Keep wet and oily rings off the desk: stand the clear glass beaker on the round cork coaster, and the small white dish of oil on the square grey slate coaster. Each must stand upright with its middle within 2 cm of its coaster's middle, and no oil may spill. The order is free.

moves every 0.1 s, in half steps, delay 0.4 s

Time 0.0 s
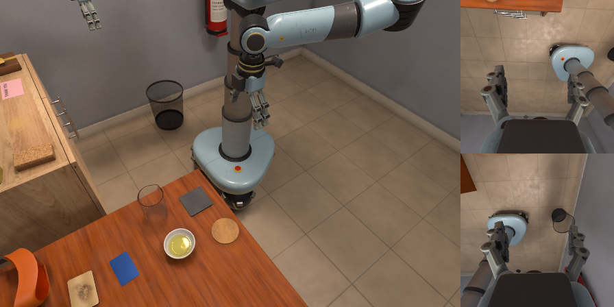C549 R359641550501600499442501582104e421611591 L515633406500600500443500582104e593562415

hold
L495502496
L485508490500498500500
L468518482498496501500
L450526471498494501500
L433532461497492502500
L419538453497490502500
L410542446495488503500
L406544444493486504500
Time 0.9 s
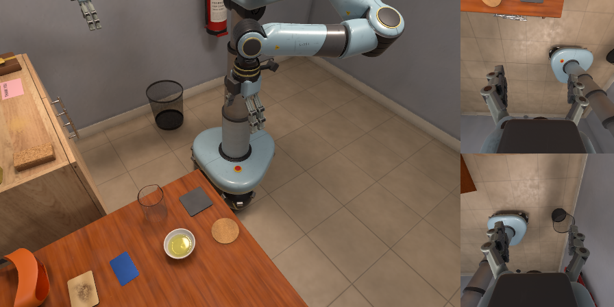C549 R359641550500600499442501582104e421611591 L509636402499600499440500580104e586589423

L406544444491484505500
L408544443491484505500
L407542441491484505500
L407542441491484505500
L407542441491484505500
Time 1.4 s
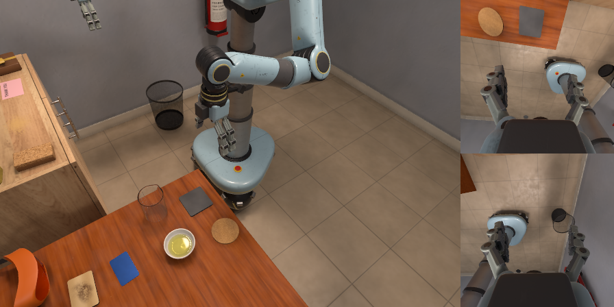C549 R359641550500600499442501582104e421611591 L487647387495600496432500573104e552613433

L409542440492484507500
L412540441492486507500
L416536445491488505500
L430530456493492504500
L451520468495494503500
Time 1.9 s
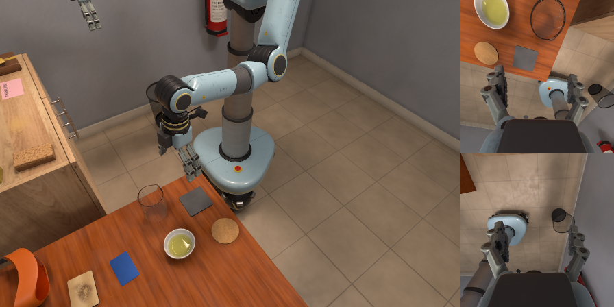C549 R359641550500600499442501582104e421612591 L463658372492599491422500563104e524610433

L473510481
L489504490
hold
hold
hold
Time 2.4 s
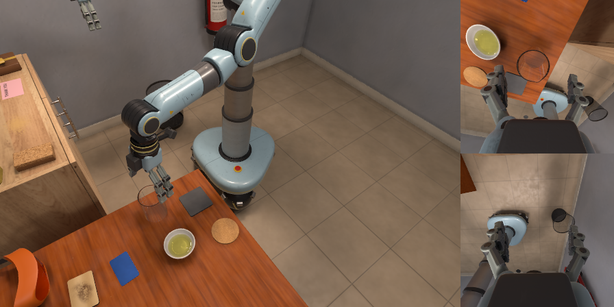C549 R359641550500600499442501582104e421612591 L448665362490599487418499557104e505595429

L500498500
R501504502
R501510502e501512502 Le505518501
R501518502e499520503 L500498500e508530502
R500522500e498526501 Le508538502
R500526500e498528501 Le507536500
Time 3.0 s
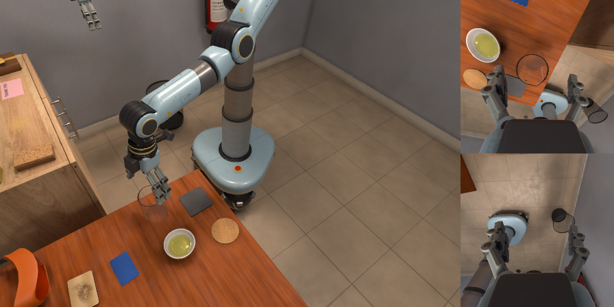C549 R359641550501600499442501582104e422612591 L447665361490599486418500557104e504594429

R500532500e501534502 L502498499e507540500
R500538500e501538502 Le506542499
R500540500e499542503 Le505544497
R501542502e499544503 L500498500500500500500e503546498
R501544502e499546503 Le502546496
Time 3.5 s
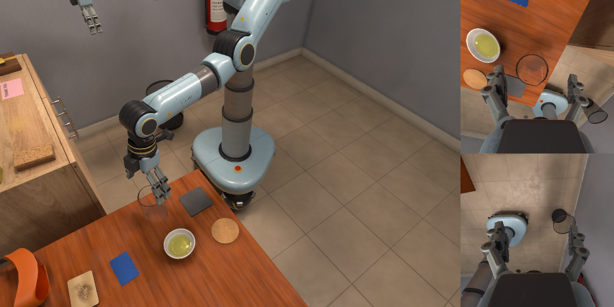C549 R359647551501600499442501582104e421618591 L447665361490599486418500557104e506603429

R500544500e499546503 L500498500e501544495
R500544500e499546503 Le500542493
R500542500e499544503 Le499538494
R503544501e499542503 L499500498e498536492
R503542501e501540502 Le498532492
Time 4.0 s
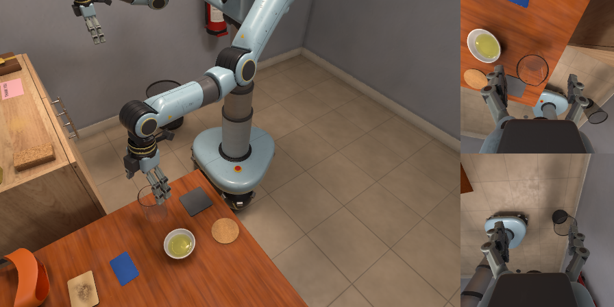C549 R359658551501600499442501582104e421630592 L447665361490598486418500557104e507615428

R503538501e500534500 Le499528494
R501530502501500497500e500528500 Le498524497
R501524502e499522498
R501518502e500516500
L500500500
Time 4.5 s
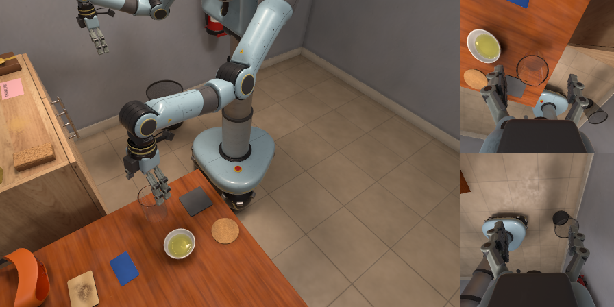C549 R359670551501600499442501582104e421640592 L447665361490598486418500557104e507624426

R503504501
hold
hold
R500500500
hold
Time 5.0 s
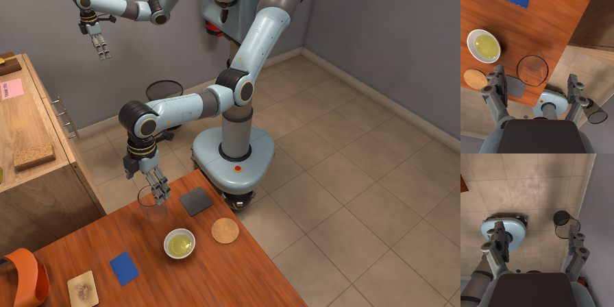C549 R359675551502600500442501582104e421644592 L447665361490599486418500557104e507627425

L502504499
L506510494
L508522490
L510536489
L507546491
L505550497
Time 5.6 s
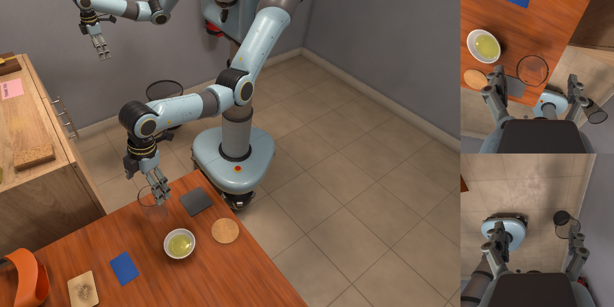C549 R359675551502600500442501582104e421644592 L447665361490599486418500557104e507627425

L503544501
L501532502
L500518500
hold
hold
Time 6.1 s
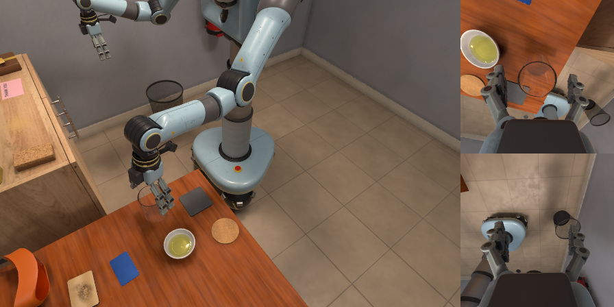C549 R359675551502600500442501582104e421644592 L449676359490599486418500557104e508628426

hold
hold
hold
L501500502500500500460
L501500502500500500460
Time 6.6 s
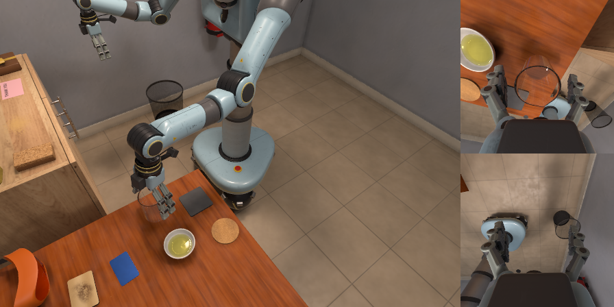C549 R359675551502600500442501582104e421644592 L449679359490599486418500557104e508628426

L500500500500500500460
L500498500498500501468
hold
hold
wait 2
L502494499
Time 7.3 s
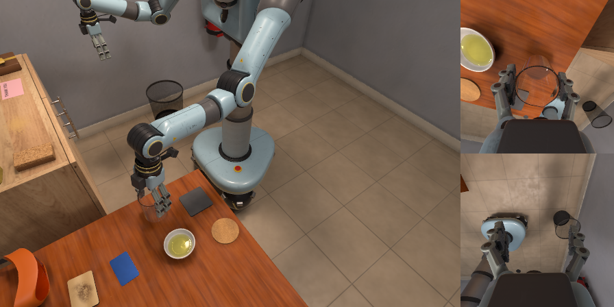C549 R359675551502600500442501582104e421644592 L449679359490598485418500557071e508629426

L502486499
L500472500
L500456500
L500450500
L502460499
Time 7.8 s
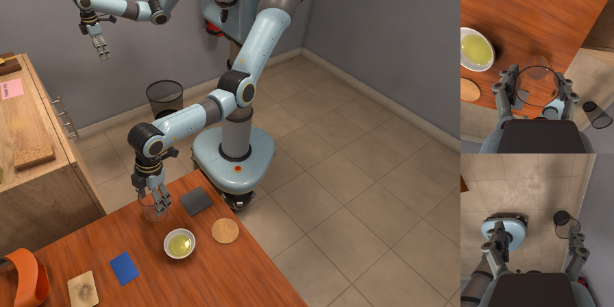C549 R359675551502600500442501582104e421644592 L449679359490598485418500557069e508629426

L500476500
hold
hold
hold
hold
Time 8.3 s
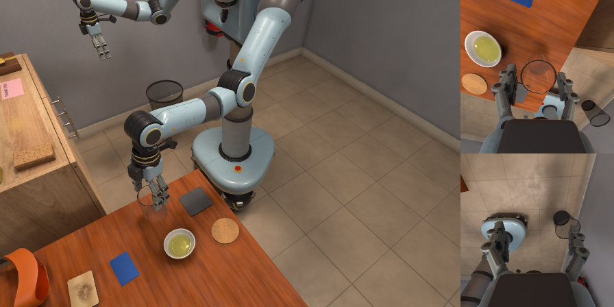C549 R359675551502600500442501582104e421644592 L449669359490598485418500557073e508627425

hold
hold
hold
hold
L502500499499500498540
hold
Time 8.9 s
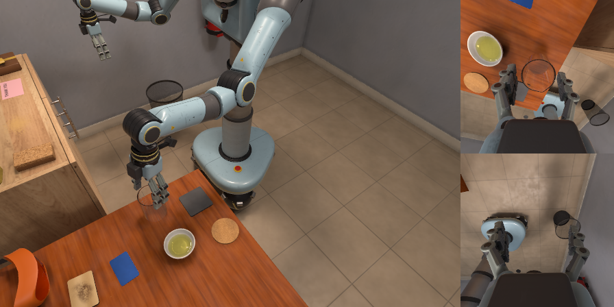C549 R359675551502600500442501582104e421644592 L449668359490598485418500557069e508627425

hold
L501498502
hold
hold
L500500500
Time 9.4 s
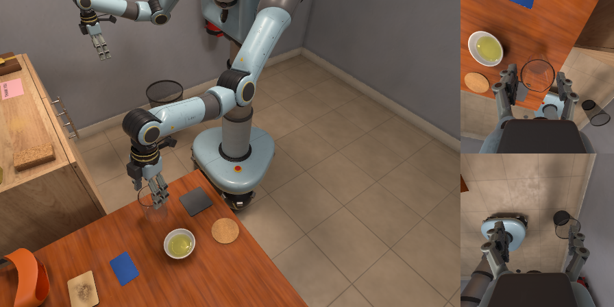C549 R359675551502600500442501582104e421644592 L449668359490598485418501557083e508627425

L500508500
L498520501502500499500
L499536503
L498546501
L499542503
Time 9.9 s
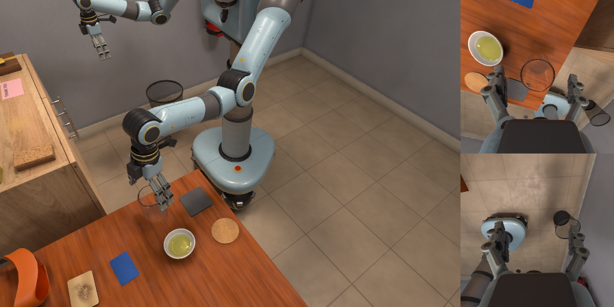C549 R359675551502600500442501582104e421644592 L449669359490598485418501557104e508627425

L499528503
L499512503
L500504500
hold
L502498499500500500460
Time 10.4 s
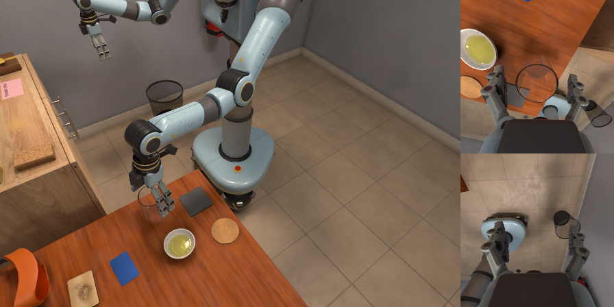C549 R359675551502600500442501582104e421644592 L448678359491599486418501557104e507628426

L500498500500500500460
L500498500500500500460
hold
hold
hold
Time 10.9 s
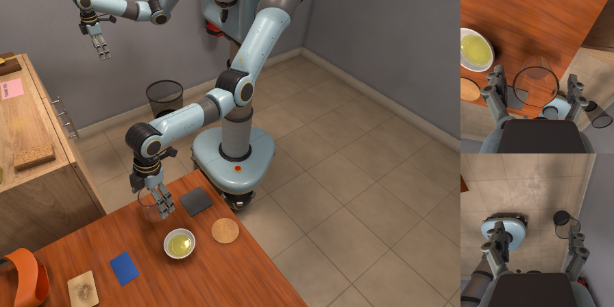C549 R359675551502600500442501582104e421644592 L448679359491599486418501557097e507628426

L501498502
L501492502
L500480500
L500464500
L502452499
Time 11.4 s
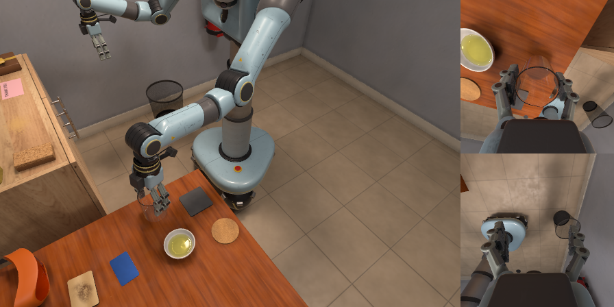C549 R359675551502600500442501582104e421644592 L448679359491599486418501557068e507628426

L500454500
L500466500
L500482500
hold
hold
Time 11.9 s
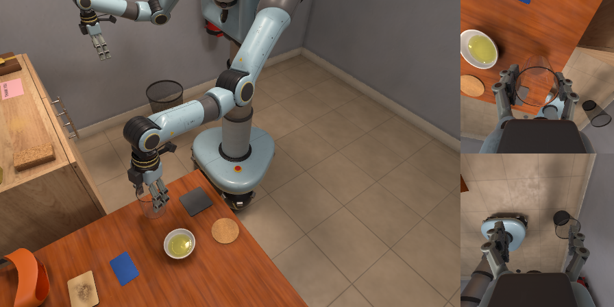C549 R359675551502600500442501582104e421644592 L449671359491599486418501557068e507627425

hold
L511496498
L523492496
L546486487500498500500
L567482479500494500500
L585480475501492502500
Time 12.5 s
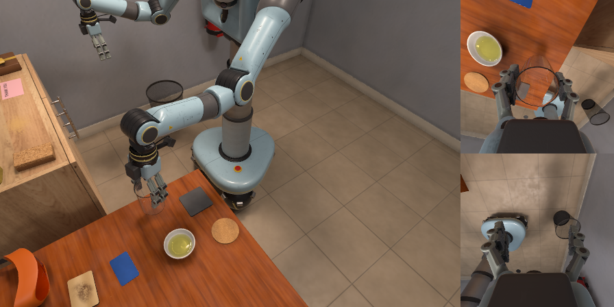C549 R359675551502600500442501582104e421644592 L448668359491599486418501557068e507626425

L595482472501492502500
L601486470500490500500
L604492471500488500500
L604500471500490500500
L603510469500490500500
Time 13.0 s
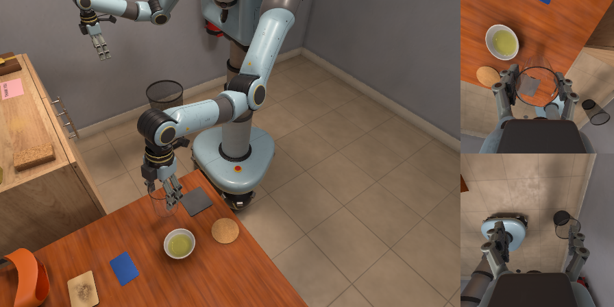C549 R359675551502600500442501582104e421644592 L464665355491598485416500554068e522629420

L597518471500490500500
L586524477500492500500
L564536483500494500500
L542546489
L520544495500498500500
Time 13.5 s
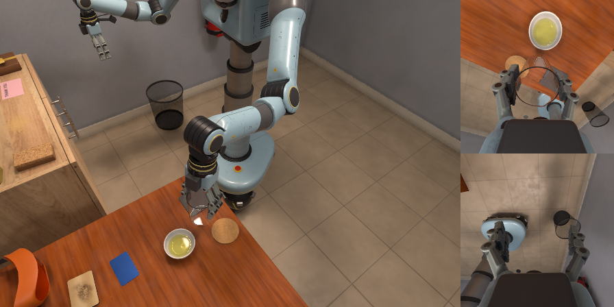C549 R359675551502600500442501582104e421644592 L490665347492598484411500546068e546628415

L509536499
L503524501
L501516502
L500506500
hold
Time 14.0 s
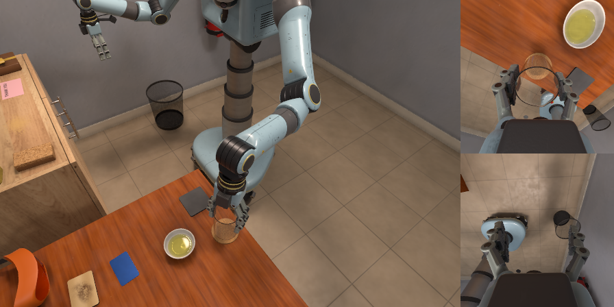C549 R359675551502600500442501582104e421644592 L502675344492598485410499543068e554628416

hold
L500500500500500500500
hold
hold
hold
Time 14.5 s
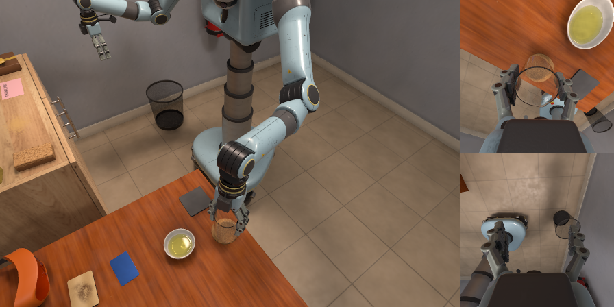C549 R359675551502600500442501582104e421644592 L502677344493599485409500543068e553629416

L500498500
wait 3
L501500502500500500532
hold
hold
L500498500
hold
hold
L500498500
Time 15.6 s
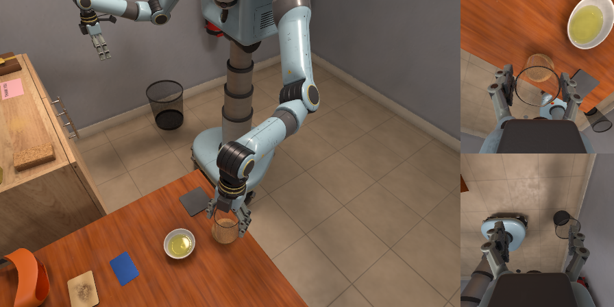C549 R359675551502600500442501582104e421644592 L502677344493599485410500543097e553629416

L500490500498498501500
L500478500497498502500
L498454497495496503500
L492434486492494502500
L478428471490494503500
L465440460490492503500
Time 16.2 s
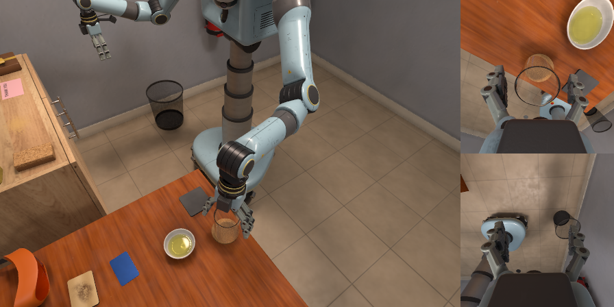C549 R359675551502600500442501582104e421644592 L502676344492598484409500542104e554628416

L456464454490492503500
L453488456490492503500
L445514465488492503500
L436536475486492504500
L428560489486492504500
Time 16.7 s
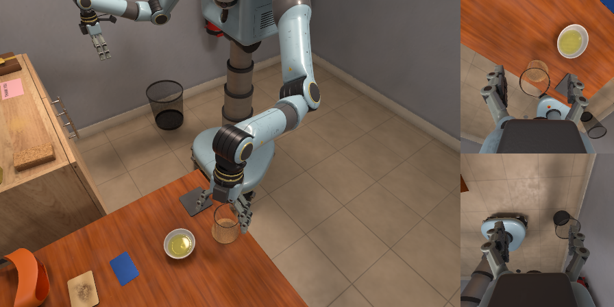C549 R359675551502600500442501582104e421644592 L497661337491597476407500537104e547624413

L428572496484490505500
L435574504486490504500
L446562507489494504500
L463546508492496502500
L478530506
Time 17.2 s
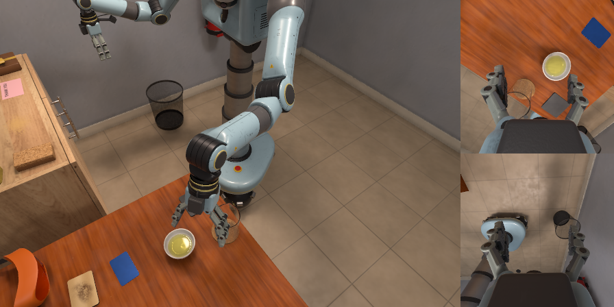C549 R359675551502600500442501582104e421644592 L483667330490594467405500531104e533625414

L490514503
L498504501498500501500
hold
hold
hold
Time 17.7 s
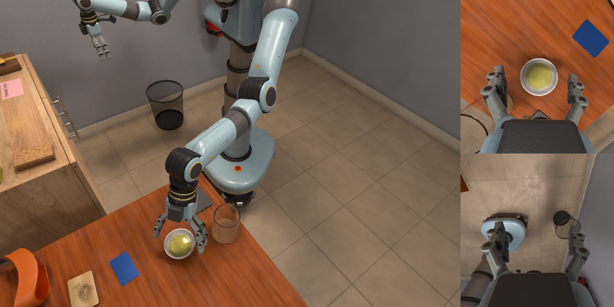C549 R359675551502600500442501582104e421644592 L471681331489591459403500525104e522629420

L500508500
L500516500502500499500
L498528501
L498532501
L499530503
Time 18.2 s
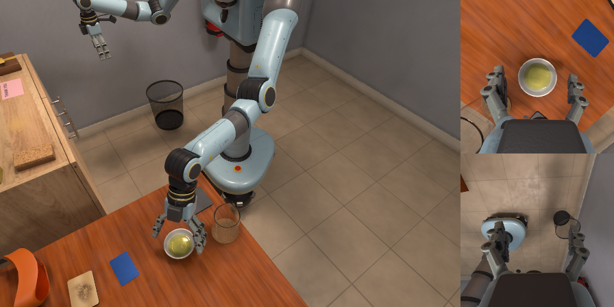C549 R359675551502600500442501582104e421644592 L471682331489590459403500525104e522629420

L500518500
L500508500
hold
hold
hold
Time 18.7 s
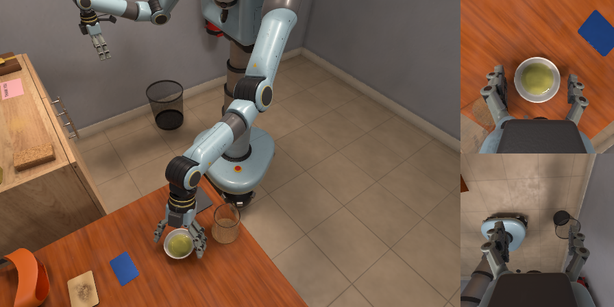C549 R359675551502600500442501582104e421644592 L470689331489591460403500525104e520629420

hold
L500500500500500500470
hold
hold
L501498502
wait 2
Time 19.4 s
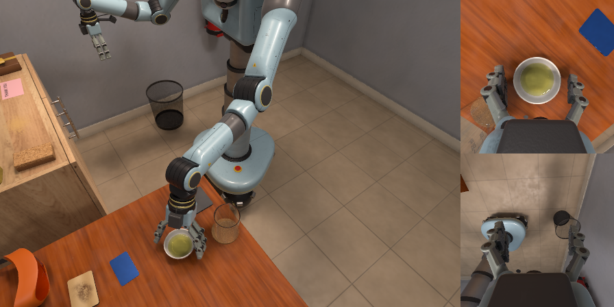C549 R359675551502600500442501582104e421644592 L470690331489591459403500525097e520628420

L502494499
L502484499
L500470500
L500456500
L500452500
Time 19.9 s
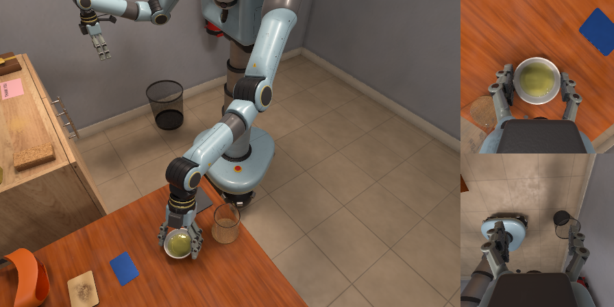C549 R359675551502600500442501582104e421644592 L470690331489591460403500525082e520629420

L500462500
L500478500
L500490500
hold
hold
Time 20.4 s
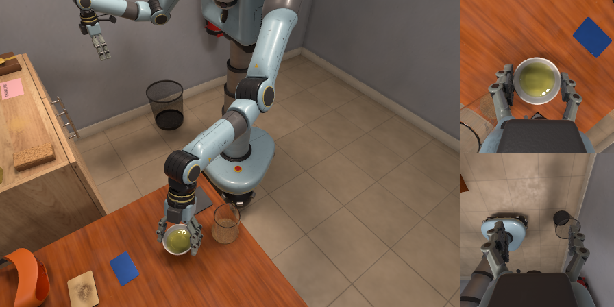C549 R359675551502600500442501582104e421644592 L470681331490591459403500525082e522629420

hold
hold
hold
hold
hold
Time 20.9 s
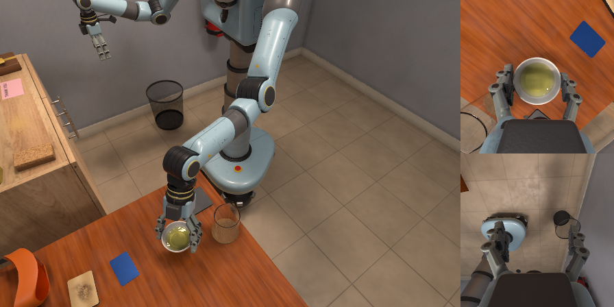C549 R359675551502600500442501582104e421644592 L470679331490591459403500525081e522628419

hold
hold
hold
hold
L498498508
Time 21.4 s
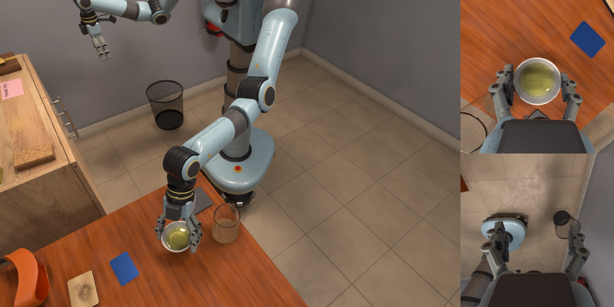C549 R359675551502600500442501582104e421644592 L470679331489591459403500525081e522628419

L494498517
L487498533
L482498548
L485498560498500501500
L492498570
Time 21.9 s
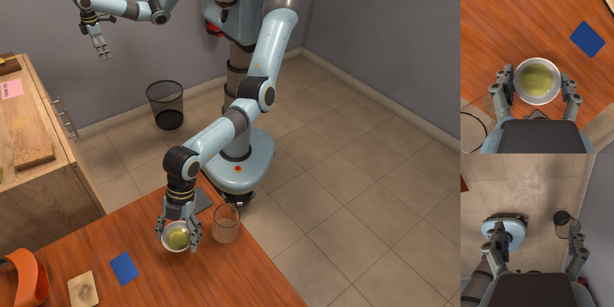C549 R359675551502600500442501582104e421644592 L470679332489591459403500525081e523630420

L509498574
L521498576
L535500575
L543500572
L542502563
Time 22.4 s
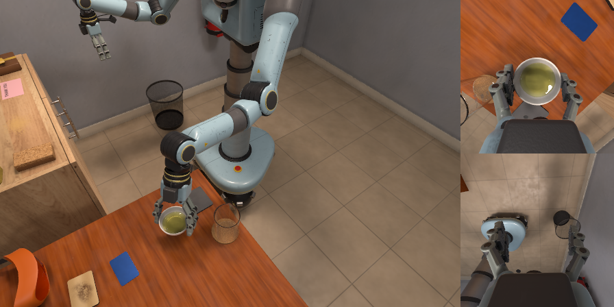C549 R359675551502600500442501582104e421644592 L467679346489590458403500525081e529640428

L536508553
L526522536
L518534522
L509538511
L503532505
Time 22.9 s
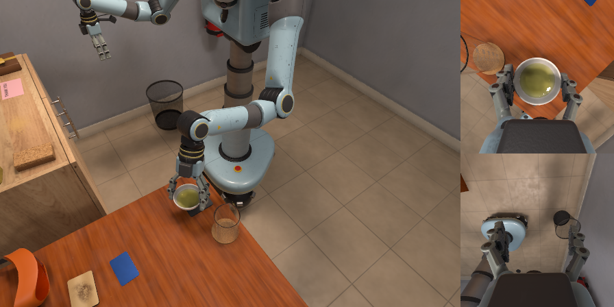C549 R359675551502600500442501582104e421644592 L475679364489590458403499525081e545647435

L500522500
L500514500
L501508502
L501502502
hold
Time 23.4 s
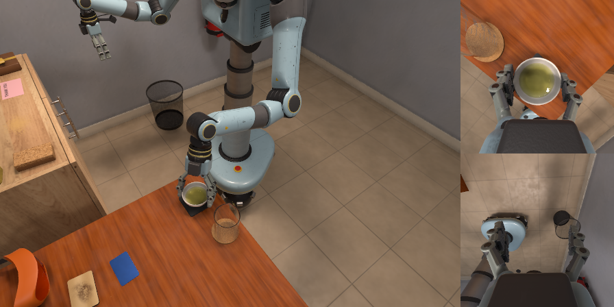C549 R359675551502600500442501582104e421644592 L478687368489591459403500525081e547650439

hold
hold
hold
hold
hold
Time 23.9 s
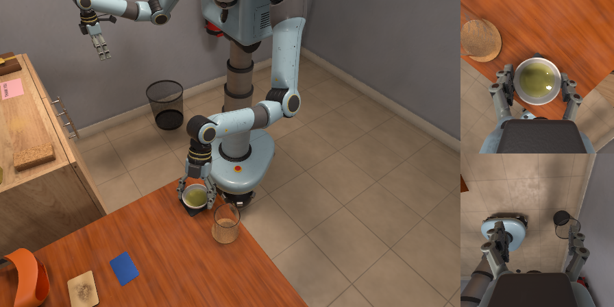C549 R359675551502600500442501582104e421644592 L478688368489590459403500526081e547650439

L500500500500500500520
hold
hold
hold
hold
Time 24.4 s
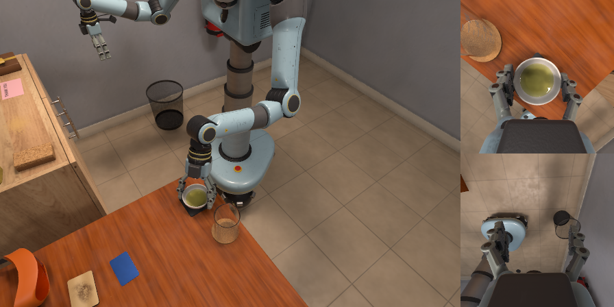C549 R359675551502600500442501582104e421644592 L478688368489590459403500526081e547650439

hold
L501498502
L503488505
L504474511
L506448522
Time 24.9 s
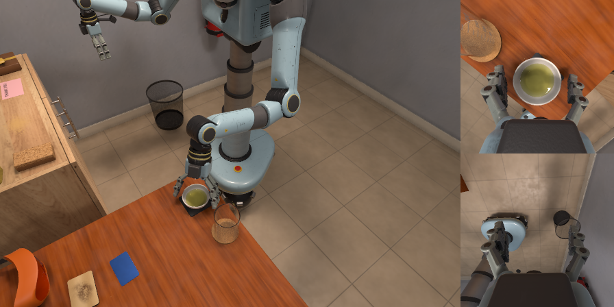C549 R359675551502600500442501582104e421644592 L478689368489590459403500526104e547650439

L508424533
L511410538
L512410540
L508430530
L505454520
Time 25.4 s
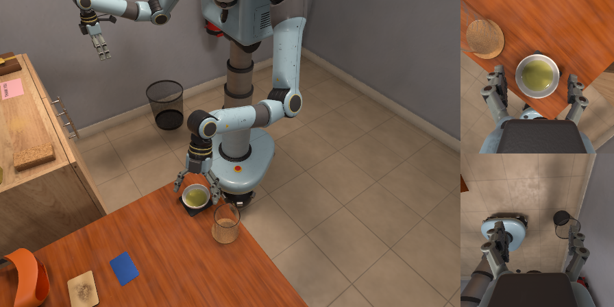C549 R359675551502600500442501582104e421644592 L479681372489590459403500526104e550649438

L502478508
hold
L500498500
hold
hold
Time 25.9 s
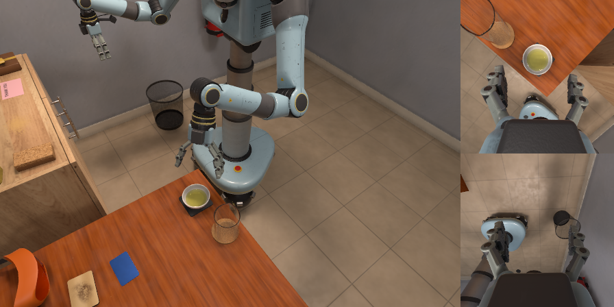C549 R359675551502600500442501582104e421644592 L481664380489590459403500526104e553647435

hold
hold
hold
hold
hold
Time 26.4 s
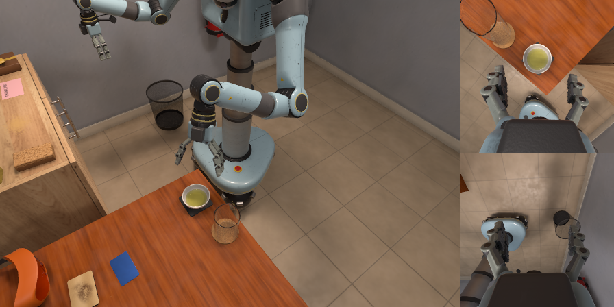C549 R359675551502600500442501582104e421644592 L481664380489590459403500526104e552647435

hold
hold
hold
hold
hold
